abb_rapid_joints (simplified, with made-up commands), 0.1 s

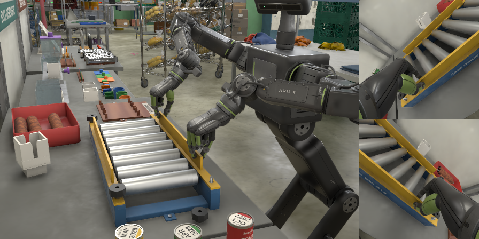R joints 121 32 -117 122 64 -63 92, 464 -71 1036, 7 1 -100, 99 13 7, 2, tips 16 34 124, 16 56 125, 7 45 63, -10 43 56, -22 42 51. L joints 109 78 -103 124 68 -60 46, 462 299 1038, 8 -2 -100, -99 13 -9, 1, tips 16 -35 124, 16 -57 126, 6 -45 63, -11 -43 56, -22 -42 51. Torso joints 428. Base. Camera 803 1180 1457, -29 -90 -32, -95 31 0
T_ROB_R: MoveAbsJ [121.5,31.9,-117.4,122.1,63.9,-62.8,91.7], v10, fine, tool0;
T_ROB_R: g_MoveTo 1.6;
T_ROB_R: Set_thumb [15.6,34.1,123.9];
T_ROB_R: Set_index [16.0,56.2,125.5];
T_ROB_R: Set_middle [6.6,45.2,63.2];
T_ROB_R: Set_ring [-10.4,42.8,55.5];
T_ROB_R: Set_little [-22.1,41.9,50.8];
T_ROB_L: MoveAbsJ [108.7,77.6,-102.8,123.8,67.9,-60.3,45.5], v10, fine, tool0;
T_ROB_L: g_MoveTo 0.7;
T_ROB_L: Set_thumb [15.8,-35.1,124.1];
T_ROB_L: Set_index [16.2,-56.9,126.0];
T_ROB_L: Set_middle [6.3,-44.9,62.7];
T_ROB_L: Set_ring [-10.5,-42.6,55.6];
T_ROB_L: Set_little [-22.0,-41.6,50.8];
Set_torso [428.5];
Set_base [0.0,0.0,0.0];

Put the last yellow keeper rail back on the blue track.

T_ROB_R: MoveAbsJ [124.5,34.2,-117.0,121.1,68.6,-60.9,84.8], v150, fine, tool0;
T_ROB_R: g_MoveTo 35.0;
T_ROB_R: Set_thumb [15.2,10.2,123.4];
T_ROB_R: Set_index [15.0,83.1,123.9];
T_ROB_R: Set_middle [6.6,44.2,68.4];
T_ROB_R: Set_ring [-10.4,41.2,60.6];
T_ROB_R: Set_little [-21.6,39.9,54.3];
T_ROB_L: MoveAbsJ [110.9,77.4,-100.9,122.0,71.5,-63.5,43.7], v150, fine, tool0;
T_ROB_L: g_MoveTo 32.7;
T_ROB_L: Set_thumb [15.4,-10.7,123.7];
T_ROB_L: Set_index [15.2,-82.8,124.4];
T_ROB_L: Set_middle [6.3,-43.4,67.3];
T_ROB_L: Set_ring [-10.5,-40.9,60.7];
T_ROB_L: Set_little [-21.0,-39.0,54.8];
Set_torso [429.3];
Set_base [-0.1,0.0,0.0];
